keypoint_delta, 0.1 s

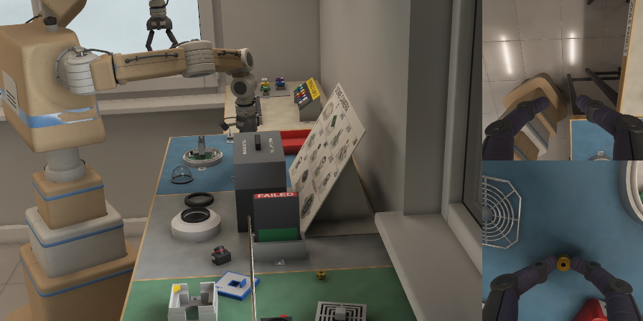R -21 746 1910, 0 100 0, -42 0 91, 13, tips 0 -14 146, 0 15 146. L -320 521 2428, 0 100 0, 100 0 1, 32, tips 0 24 146, 0 -24 147. Base. Camera 1526, -2 36 93, 100 6 0

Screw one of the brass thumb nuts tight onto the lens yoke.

R500500500495500512505500488t500513495i500483493 L500500500504500500495500500t500501500i500500500 B500500500
